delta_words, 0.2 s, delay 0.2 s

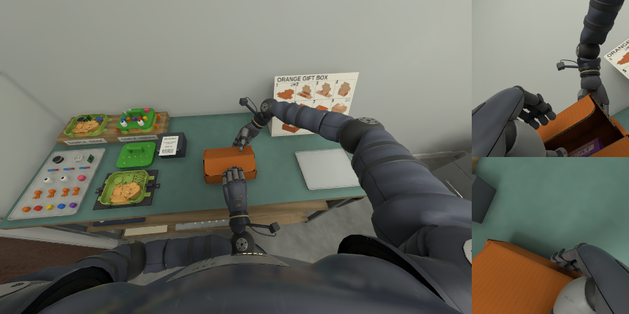R 7 571 438, -45 56 -70, -23 68 70, 96, tips 15 -13 123, 21 106 124, 4 106 125, -12 107 122, -27 102 103. L 9 525 265, -8 54 84, 8 84 -53, 41, tips 15 -18 125, 21 -75 126, 4 -75 125, -12 -75 121, -28 -77 109. Base. Head -6 56. Camera 670, 0 83 56, 100 0 0

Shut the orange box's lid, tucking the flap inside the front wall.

R down 2 away 1 tipaway 0 close 10t497506502i500500500m500500500r500500500l499502499 L right 1 down 29 away 24 tipnear 1 cw 1 tipleft 2 open 1t500500500i500499500m500501500r500500500l501500500 B500500500
